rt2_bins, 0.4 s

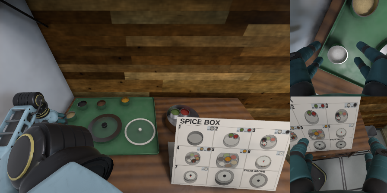R 441 -199 296, 60 43 -67, 61 -79 4, 112, tips 19 -66 131, 19 66 131, -19 66 131, -19 -66 131. L 56 641 91, 4 17 -98, 96 -27 0, 68, tips 19 42 131, 19 -42 131, -19 -42 132, -19 42 131. Base. Head 45 42. Camera 110 60 637, 52 52 -67, 71 -71 0

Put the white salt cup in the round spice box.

0 128 128 128 128 128 128 0 128 128 128 128 128 128 128 128 128 128 128 128 127 126 104 128 128 128 99 128 128 128 128 128 128 128 128 128 128 128 128 128 128 128 128 128
